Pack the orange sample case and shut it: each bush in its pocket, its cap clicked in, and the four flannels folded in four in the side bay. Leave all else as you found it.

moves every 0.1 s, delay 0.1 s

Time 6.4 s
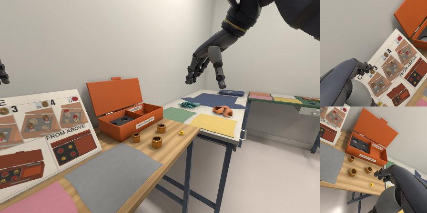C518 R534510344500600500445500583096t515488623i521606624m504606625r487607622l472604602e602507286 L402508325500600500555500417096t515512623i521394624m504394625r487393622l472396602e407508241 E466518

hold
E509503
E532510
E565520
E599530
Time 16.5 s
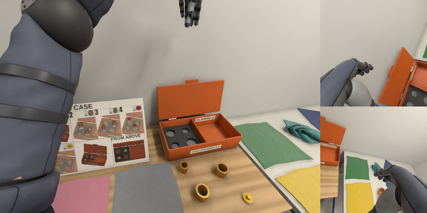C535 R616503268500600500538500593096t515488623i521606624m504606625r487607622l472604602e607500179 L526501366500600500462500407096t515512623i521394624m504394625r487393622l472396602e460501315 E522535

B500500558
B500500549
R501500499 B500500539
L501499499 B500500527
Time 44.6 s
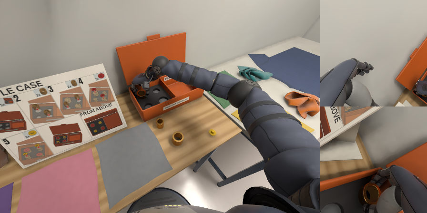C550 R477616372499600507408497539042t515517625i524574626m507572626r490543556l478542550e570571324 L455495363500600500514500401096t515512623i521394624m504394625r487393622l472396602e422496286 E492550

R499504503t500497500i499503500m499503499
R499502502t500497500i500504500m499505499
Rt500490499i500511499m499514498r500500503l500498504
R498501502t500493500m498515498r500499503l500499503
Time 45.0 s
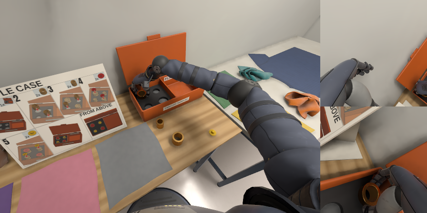C550 R477616372501600506408498539048t516513625i523579626m508574626r490543556l478542551e569571324 L455495363500600500514500401096t515512623i521394624m504394625r487393622l472396602e422496286 E492550

Rt500496500i500504500m498516498r500498507l501498506
Rt499501500m498512498r500499504l501499503
Rr500500504l500500502
Ri501499500m498508499r500500503l500500502
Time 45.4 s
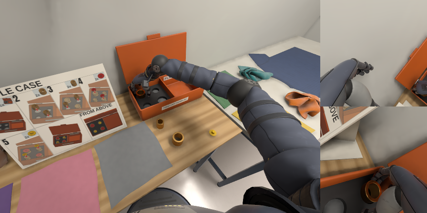C550 R477616372502600505408500540062t515508624i523585626m506585624r490541562l479539556e569570323 L455495363500600500514500401096t515512623i521394624m504394625r487393622l472396602e423496286 E492550

Rt500501500r500500502
Rm498506500r500500502
Rm499505501r500500502l500500502
Ri500499500
Rr500499501
Rm499504500l501500501
R498499502
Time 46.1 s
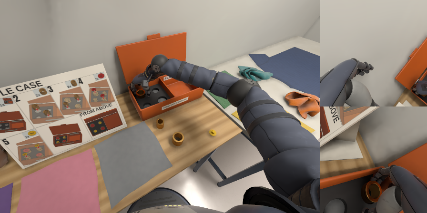C550 R477616372502600505408500540062t515509624i524585626m506586625r490540566l478539559e569570324 L455495363500600500514500401096t515512623i521394624m504394625r487393622l472396602e422496286 E492550

R497497503m499503500
R497493503
R498489502499501500500
R499483502498501501500m499504500
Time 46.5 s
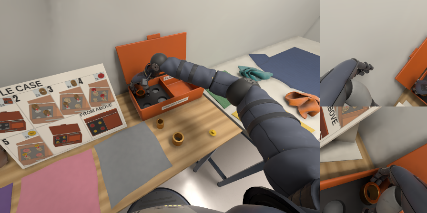C550 R477613372502600504408500540061t515509624i524584626m506585625r490540566l479539560e568569324 L455496363500600500514500401096t515512623i521394624m504394625r487393622l472396602e423496286 E492550

R500477502498501501500
R501472500497501501500e501483503
R504471496m500498500
R511477486498500500500m501497500
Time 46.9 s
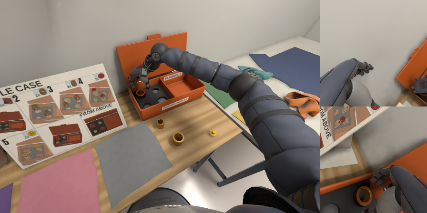C550 R477602371501600501409500541062t515509624i524584626m505588625r490540566l479539560e569563324 L455496363500600500514500401096t515512623i521394624m504394625r487393622l472396602e423496285 E492550

R518486475498499500500m501496500
R524495468499498500500
R526500465499498500500m500499500
R526502464499498500500
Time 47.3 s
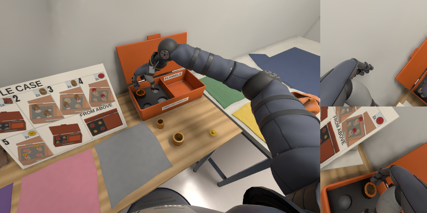C550 R486599359500600500408500539061t515509624i524584626m506584625r490540566l479539560e582563322 L455496363500600500514500401096t515512623i521394624m504394625r487393622l472396602e423496285 E492550

R526502464499498500500
R526502464500497500500
R526501464e533498484
R526502464499498500500
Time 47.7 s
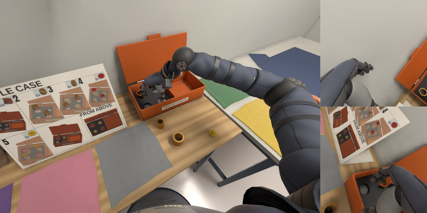C550 R497599344500600501407500536061t515509624i524584626m506585625r490540566l479539560e596564315 L455496363500600500514500401096t515512623i521394624m504394625r487393622l472396602e423496285 E492550

R526502464499498500500
R526502464499497500500
R526501464
R526501464499498499500
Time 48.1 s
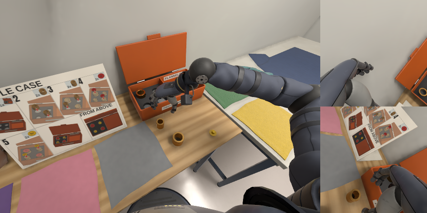C550 R508600329500600500406500533061t515509624i524584626m506585625r490540566l479539560e609564306 L455496363500600500514500401096t515512623i521394624m504394625r487393622l472396602e423496285 E492550

R525502465499498499500
R522506469499498500500
R518510475500498500500
R513514482
